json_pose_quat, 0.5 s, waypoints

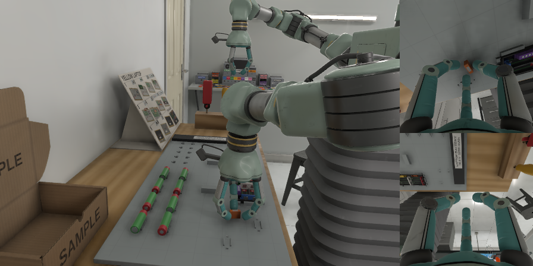R 425 -386 290, 0 0 -100, -49 -87 0, 28, tips 0 -22 147, 20 11 147, -19 11 147. L 420 225 31, 1 -4 -100, 17 -99 5, 29, tips 0 23 147, 19 -11 146, -19 -11 146. Base. Camera 450 828 376, 9 -96 -27, -99 -10 3
{"right": {"position": [0.425, -0.386, 0.290], "rotation": [0.000, 0.967, -0.255, -0.001], "gripper": 0.028, "thumb": [0.000, -0.022, 0.147], "index": [0.020, 0.011, 0.147], "middle": [-0.019, 0.011, 0.147]}, "left": {"position": [0.420, 0.225, 0.031], "rotation": [0.023, 0.996, 0.083, 0.004], "gripper": 0.029, "thumb": [0.000, 0.023, 0.147], "index": [0.019, -0.011, 0.146], "middle": [-0.019, -0.011, 0.146]}, "base": [0.000, 0.000, 0.000]}

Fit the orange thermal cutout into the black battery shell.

{"right": {"index": [0.019, 0.011, 0.146], "middle": [-0.020, 0.011, 0.147]}, "left": {"position": [0.421, 0.225, 0.029], "rotation": [0.022, 0.996, 0.083, 0.003], "gripper": 0.019, "thumb": [0.000, 0.018, 0.147], "index": [0.015, -0.009, 0.146], "middle": [-0.015, -0.009, 0.146]}}
